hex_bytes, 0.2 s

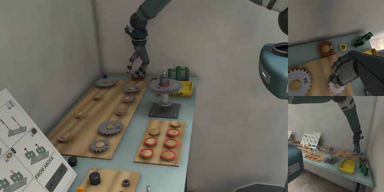R -80 467 1211, -60 78 -17, 74 62 27, 18, tips 15 30 124, 24 63 126, 7 64 125. Base. Camera 533, -2 44 90, 100 5 0

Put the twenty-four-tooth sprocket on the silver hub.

89C84A88D7B98B095CCF2800800800800800800800800800800800800
